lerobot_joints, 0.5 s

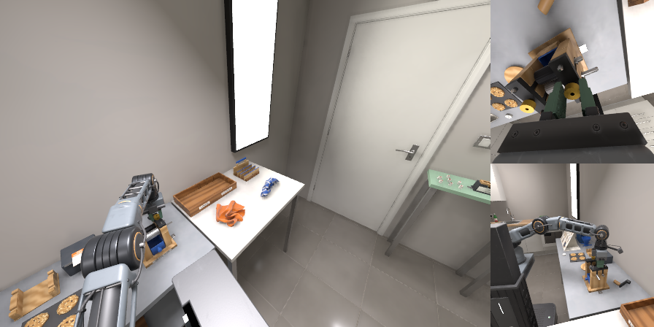R joints 110 60 41 0 79 168, -150 -591 187, 0 0 -100, -99 14 0, 25. Torso joints 577. Base. Head -130 29. Camera -118 96 772, -56 -67 -49, -77 64 0
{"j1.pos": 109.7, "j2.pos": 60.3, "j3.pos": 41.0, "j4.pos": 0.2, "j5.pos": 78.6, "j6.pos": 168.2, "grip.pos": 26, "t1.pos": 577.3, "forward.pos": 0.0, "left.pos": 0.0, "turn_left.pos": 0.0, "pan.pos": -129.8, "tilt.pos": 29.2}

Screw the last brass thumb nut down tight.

{"j1.pos": 109.7, "j2.pos": 60.1, "j3.pos": 41.3, "j4.pos": 0.1, "j5.pos": 78.5, "j6.pos": 167.8, "grip.pos": 42, "t1.pos": 577.3, "forward.pos": 0.0, "left.pos": 0.0, "turn_left.pos": 0.0, "pan.pos": -129.8, "tilt.pos": 29.2}
